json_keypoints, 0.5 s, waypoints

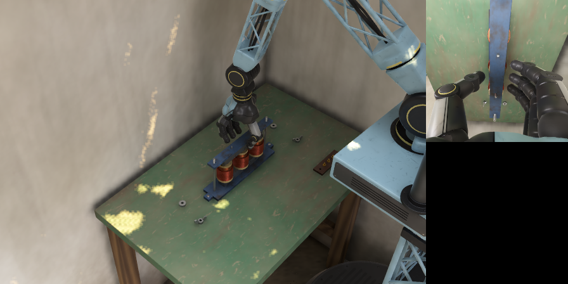R 572 154 966, -1 0 -100, 100 7 -1, 51, tips 0 -38 176, 30 36 178, 0 36 178, -30 36 178. Camera -345 1143 2269, 52 -49 -70, -69 -72 -1
{"arm": {"points": [573.2, 154.4, 1086.4, 536.8, 151.5, 966.8, 607.4, 156.2, 966.1], "thumb": [0.0, -38.0, 175.8], "index": [30.3, 35.9, 177.9], "middle": [0.0, 36.1, 178.1], "ring": [-30.3, 35.9, 178.3]}}

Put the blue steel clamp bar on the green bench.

{"arm": {"points": [571.6, 153.6, 1082.3, 538.1, 151.3, 962.4, 604.0, 155.7, 962.1], "thumb": [0.0, -34.5, 175.8], "index": [30.3, 32.9, 177.9], "middle": [0.0, 32.6, 178.1], "ring": [-30.3, 31.9, 178.3]}}
